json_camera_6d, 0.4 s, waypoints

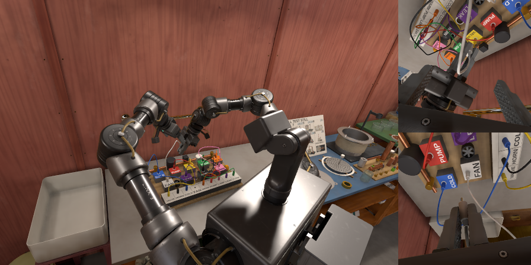R -95 95 1147, -50 80 33, 43 56 -70, 11. L -114 25 1043, 27 49 83, -81 -34 47, 90. Camera 922, 7 -86 -51
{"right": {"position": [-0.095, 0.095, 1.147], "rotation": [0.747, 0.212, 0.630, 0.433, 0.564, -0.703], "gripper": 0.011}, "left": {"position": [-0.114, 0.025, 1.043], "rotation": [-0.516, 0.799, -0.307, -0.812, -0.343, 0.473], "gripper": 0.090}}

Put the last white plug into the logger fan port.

{"right": {"position": [-0.081, 0.102, 1.139], "rotation": [0.742, 0.228, 0.631, 0.433, 0.555, -0.710], "gripper": 0.001}, "left": {"position": [-0.126, -0.007, 0.998], "rotation": [-0.510, 0.802, -0.310, -0.817, -0.339, 0.467], "gripper": 0.090}}
